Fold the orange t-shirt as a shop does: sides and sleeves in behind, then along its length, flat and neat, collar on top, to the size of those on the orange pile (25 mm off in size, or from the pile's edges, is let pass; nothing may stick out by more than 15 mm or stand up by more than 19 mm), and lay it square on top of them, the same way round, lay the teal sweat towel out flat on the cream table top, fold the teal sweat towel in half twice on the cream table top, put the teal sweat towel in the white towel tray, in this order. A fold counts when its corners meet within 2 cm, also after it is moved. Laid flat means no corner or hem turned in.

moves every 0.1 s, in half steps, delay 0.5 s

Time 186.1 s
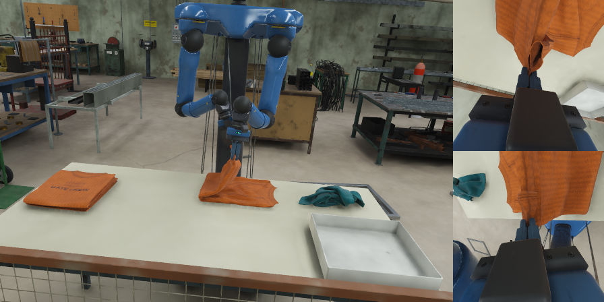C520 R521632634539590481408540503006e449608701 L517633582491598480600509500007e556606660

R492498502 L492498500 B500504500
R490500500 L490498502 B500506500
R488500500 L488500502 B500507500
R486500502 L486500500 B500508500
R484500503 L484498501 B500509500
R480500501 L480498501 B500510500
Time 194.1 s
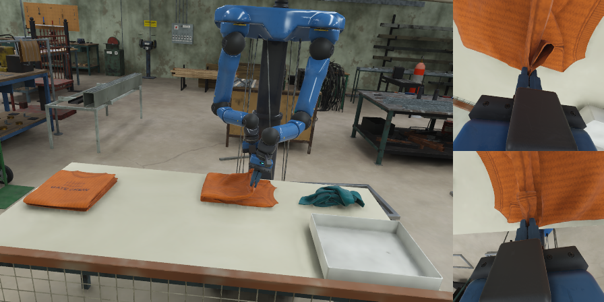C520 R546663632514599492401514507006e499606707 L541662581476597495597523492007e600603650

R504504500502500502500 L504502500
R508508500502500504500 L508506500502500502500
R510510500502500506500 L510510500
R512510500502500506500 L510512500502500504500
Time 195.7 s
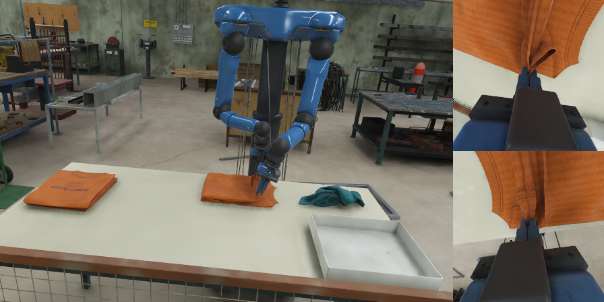C520 R553671632501600496400501507006e502608697 L548671580470595498595530492007e604604650

R508510500502500504500 L510512500
R506508502502500504500 L508508500502500500500
L504504500
R502502500
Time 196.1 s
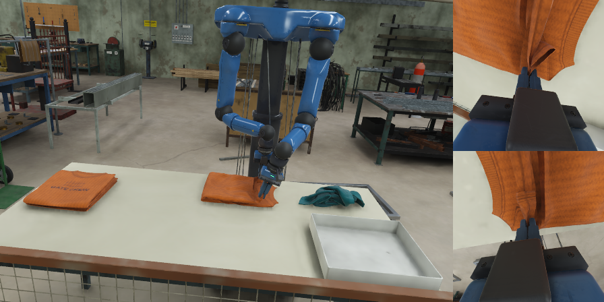C520 R556675632496600499400496507006e505609692 L551675580469595501595531492007e605604650

hold
hold
hold
hold
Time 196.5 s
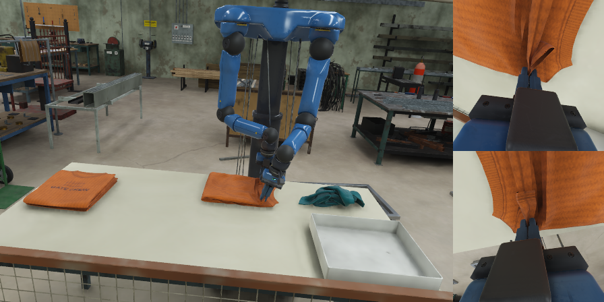C520 R558677632493600500400493507006e507609690 L553677580469595502595531493007e605604649

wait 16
R500500500500500500510 L500500500500500500510
hold
hold
hold
hold
hold
hold
hold
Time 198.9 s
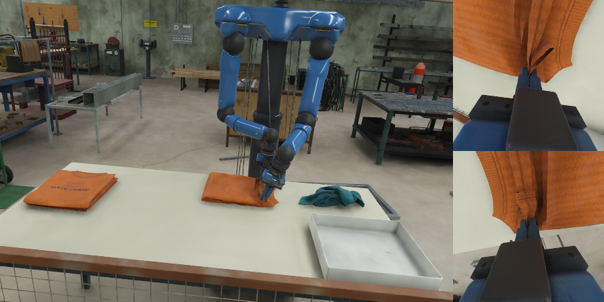C520 R558678632493600500400493507011e507609690 L553677580469595502595531493007e605604649

hold
hold
hold
hold
hold
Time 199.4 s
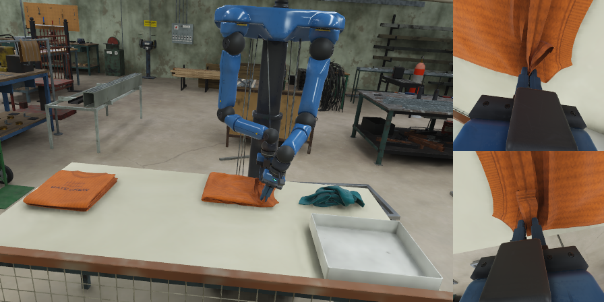C520 R558678632493600500400493507016e507609690 L553677580469595502595531493011e605604649

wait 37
R502498500500500500514 L502500500500500500514
R506498500 L506498500
R510496500500500498528 L510496500500500500528
R512496500 L512496500
R512494500500500498540 L512494500500500500527
R512492500498500496500 L512490500
R512486500496500492500 L512486500
R506480502496500490500 L506480500
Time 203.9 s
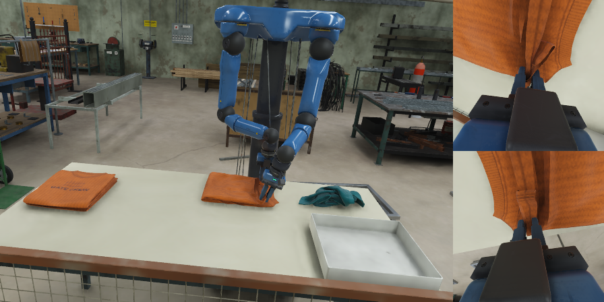C520 R559677632493600500400493507016e507609689 L553677580469595502595531493022e605604649

R498474502496500488500 L498472500
R492470500494500486500 L490470502
R484468501493500484500 L486470502
R480470501493500484500 L482470503
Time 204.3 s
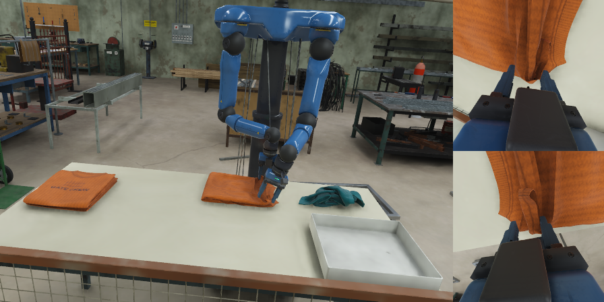C520 R561676632495600499400495507054e508609689 L556676580469595502595531493056e606604650

R482478501496500488500 L482476501
R492490502 L490490500
hold
hold
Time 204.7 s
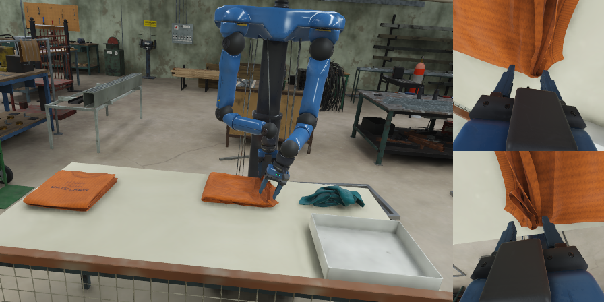C520 R561670632506600495400506507056e502609695 L555670580469595502595531493056e606605651

hold
hold
hold
hold
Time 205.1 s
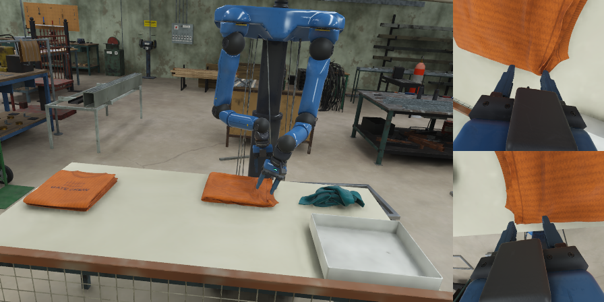C520 R558666632513599493401513507056e500608699 L553666580470595502595531493056e606604650

hold
hold
hold
hold
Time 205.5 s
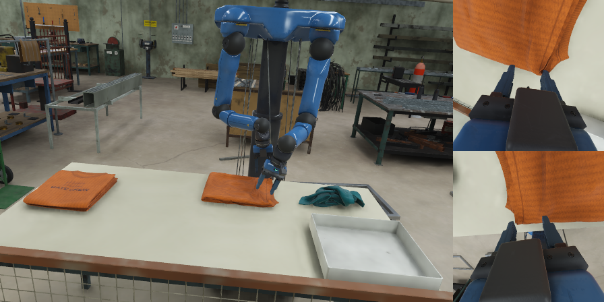C520 R558666632513599493401513507056e500608699 L553666580469595502595531493056e606604650

hold
B495494500
B488485500
B482476500
B478471500
B477470500
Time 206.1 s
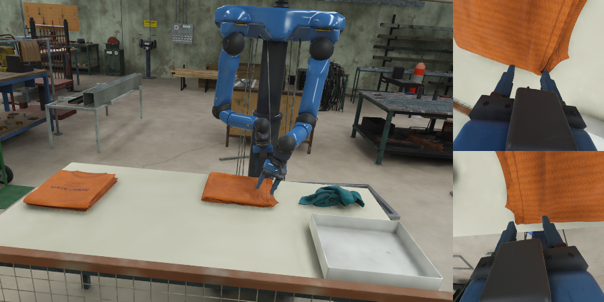C520 R558666632513599493401513507056e500608699 L553666580469595502595531493056e606604650

B478472500
B483479500
L506502496 B490488500
hold
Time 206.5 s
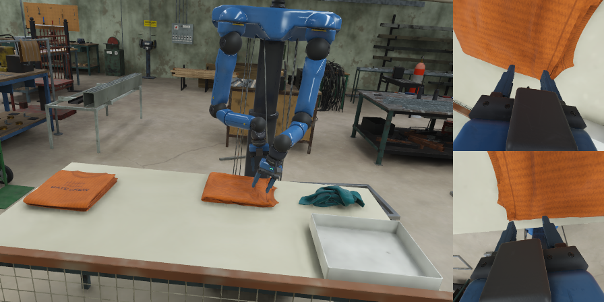C520 R550666639512599493401513507056e492608706 L545666587469595503595531493056e597604658

hold
hold
hold
hold
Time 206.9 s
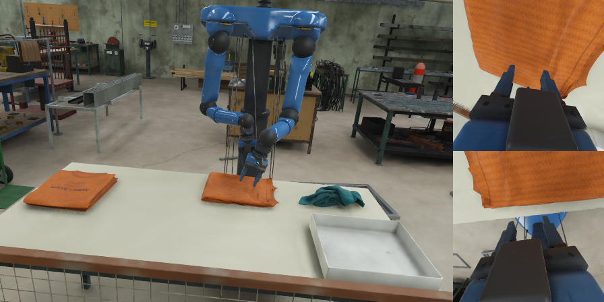C520 R539666649513599492401514507056e482608715 L534666597470595502595530493056e588604667

hold
hold
hold
hold
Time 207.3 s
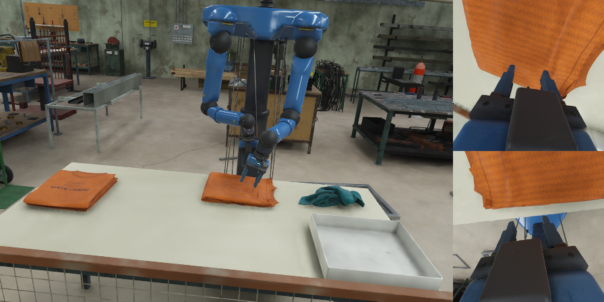C520 R541666647512599493401513507056e483608714 L536666595469595503595531493056e588604666

hold
hold
hold
hold
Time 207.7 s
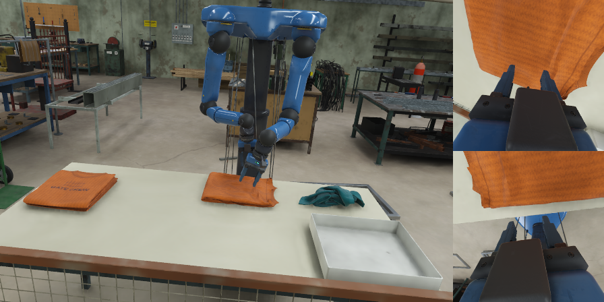C520 R540666648513599492401513507056e483608715 L535666596469595502595531493056e588604666

hold
hold
hold
hold
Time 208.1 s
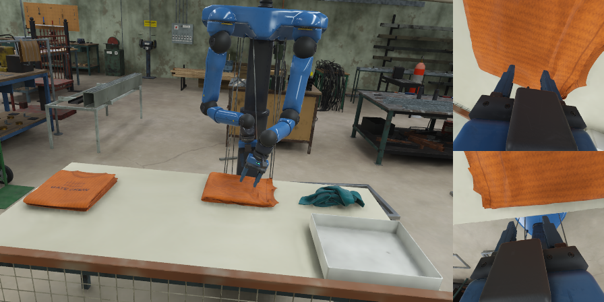C520 R540666648513599493401513507056e483608715 L535666596469595502595531493056e588604666

hold
R492500496500500502500 L502500496500498498500
R482502491500500502496 L506502492498496494496
R476504485502500504500 L508502488498494492500
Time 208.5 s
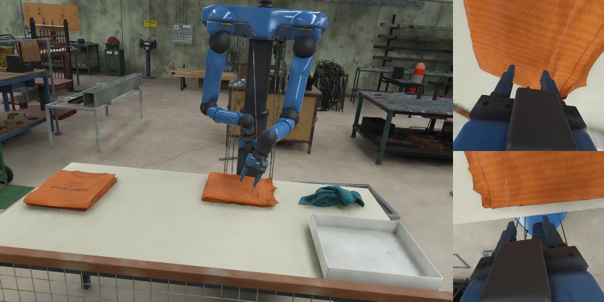C520 R540666648513599493401513507056e483608715 L535666596469595502595531493056e588604666

R473504483502500506493 L508504486498494492494
R469504481502500506500 L509504484498492492500
R465504479502500506500 L511504484498492490497
R465504479500500506500 L511504484498492488500
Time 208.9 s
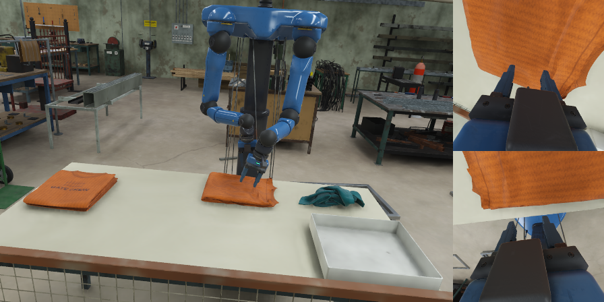C520 R539666647512599493401512507056e483608715 L536666595471596501596529494056e588604666

R465504477500500506495 L511504484498492488497
R465504477502500506500 L511504482498492490500
R465504479502500506497 L509504482498492490500
R467504481500500506500 L509504484498492490500
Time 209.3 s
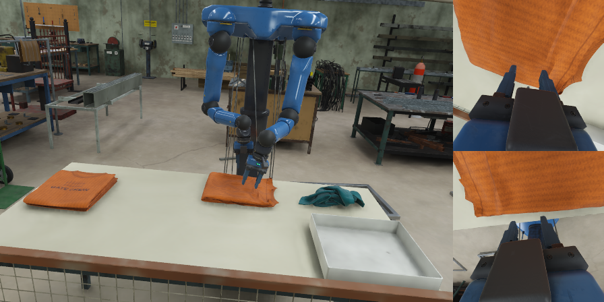C520 R532667643508600495401508507049e486608714 L538667592478597498597522499047e587603664

R471502483500502506500 L510502486498492490496
R476502485502502506500 L508502490498494492500
R482502489 L506502492498496494500
R490502494500500502500
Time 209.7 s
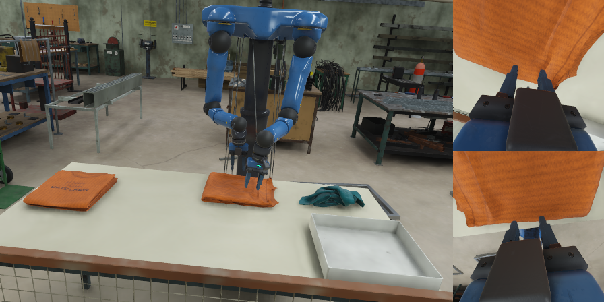C520 R524668638504600496400504507041e488609713 L540668588486599496599514505044e585602661

R496500498
hold
hold
R500506500 L500504500502500498500
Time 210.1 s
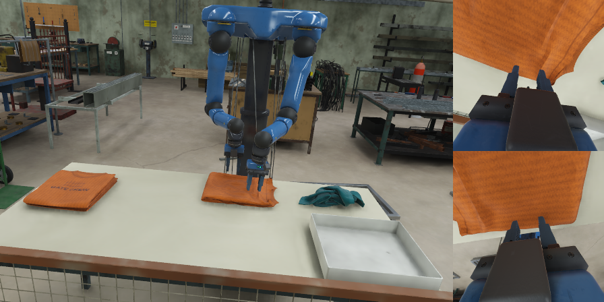C520 R519669635500600497400501508041e490609711 L542669585492600494599508509040e583601659

R500512500502500500500 L500510498504500496500
R500516500 L500516498504500496500
R500520500502500500500 L500520500506500494500
R500522500504500500500 L500522500506500492500
R500524500 L500522500506500494500
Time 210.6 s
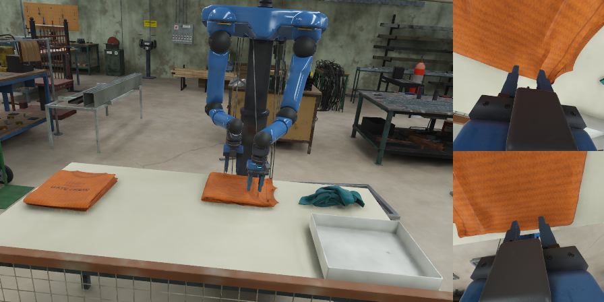C520 R518669634500600497400500508041e490609711 L542669585493600494599508510040e583601659

R502524500502500500500 L500522502504500496500
R500522502 L500524502
R500522500 L500524502
R500520500 L500520500
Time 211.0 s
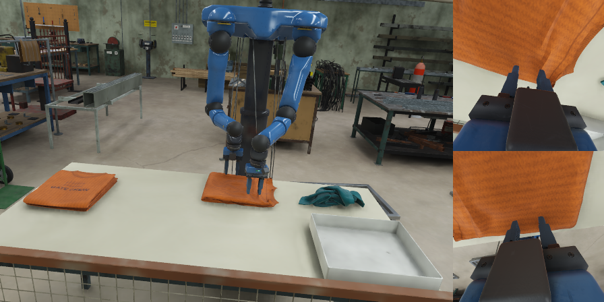C520 R518674634500600499400500508041e491609710 L542674585498600498600502510040e580598655

R500516500500500500497 L500518500
R500514502500500500496 L502514500
R500508500500500500509 L500508500
hold
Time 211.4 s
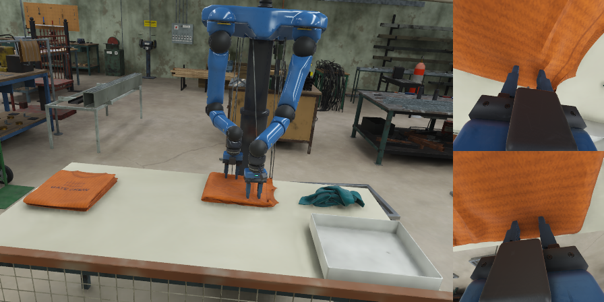C520 R518679634500600500400500508041e491609709 L542679585500600500600500510040e579597652

hold
hold
hold
hold
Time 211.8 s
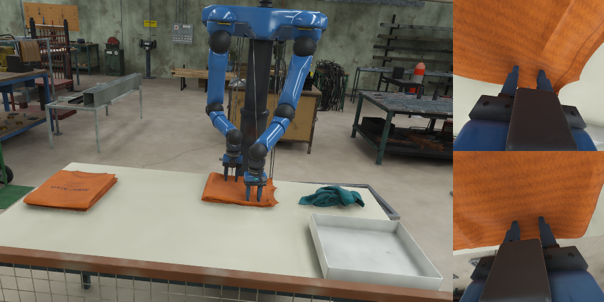C520 R518682634500600500400500508037e491609708 L542682585500600500600500510040e578596651

hold
R496502500500496500500 L504502502500496500500
R494502498500492500500 L508502504500492500500
R492502496500490500500 L510502506502490500500
R490502496500488500500 L512502508502488498500
R488502496500488500500 L512502510500486498500
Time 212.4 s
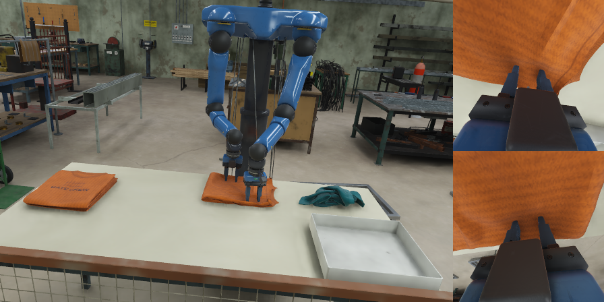C520 R518682634500600500400500508040e491609708 L542682585500600500600500510040e578596651

R488502494500486500500 L512502510500486500500
R488502494500486500500 L512502512500486500500
R488502494500486500500 L512504512500486500500
R488502494500484502500 L512504514502486500500
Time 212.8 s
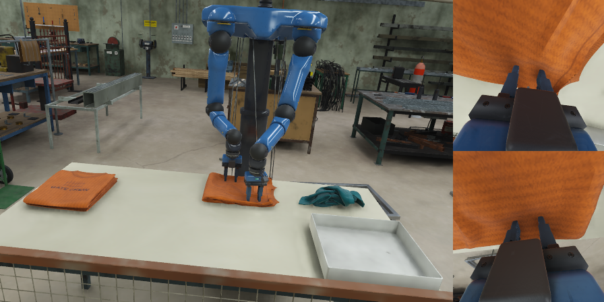C520 R517682634500600500400500502040e491609708 L543682585499600500599501516040e579597652

R488502494500484502500 L515502516502484498500
R486502494500484500500 L515502516500482498500
R486502492500482500500 L515502518500482500500
R488502492500480500500 L515502520500482500500
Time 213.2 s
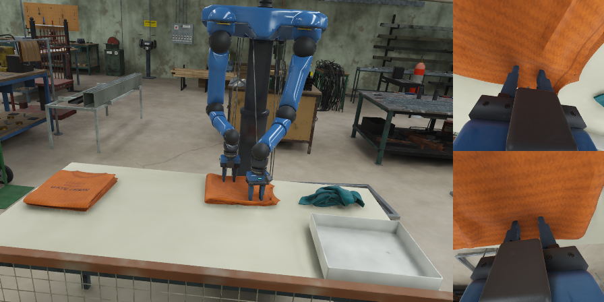C520 R515682633500600500400500493040e492609708 L545682587500600500597500525040e581599655

R488502492500480500500 L515502520502482500500
R488502492500482502500 L515504520502480500500
R486502492500480502500 L513502522500480500500
R486502490500480500500 L513502526500480498500
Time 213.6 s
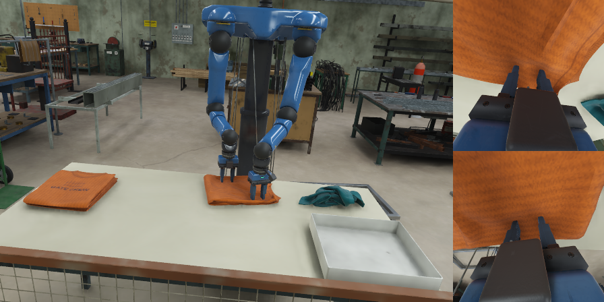C520 R512682631500600500402500480040e492609707 L548682590500600499593500537040e584601659

R488502490500480500500 L513502526502478498500
R490502490500478500500 L513502526502478500500
R490502490500478500500 L513504526500478500500
R490502490500478502500 L513504528500478500500
